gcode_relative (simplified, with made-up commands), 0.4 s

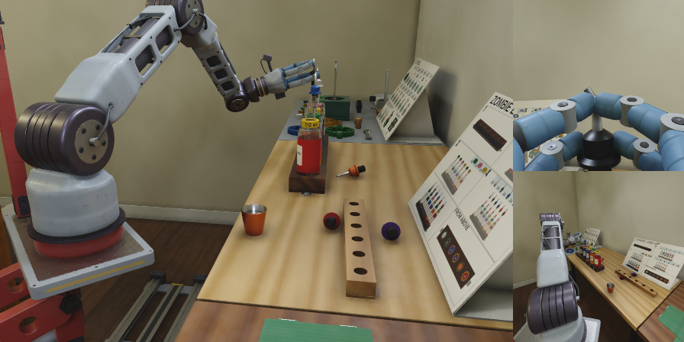R 1078 204 271, 80 -51 31, -53 -85 -3, 0, tips 18 -9 143, 18 4 141, -18 17 146, -18 -18 146. Base. Camera 148 -830 400, 54 78 -31, 82 -57 -1

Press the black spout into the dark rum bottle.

G91 G1 X3.0 Y-1.7 Z-3.8
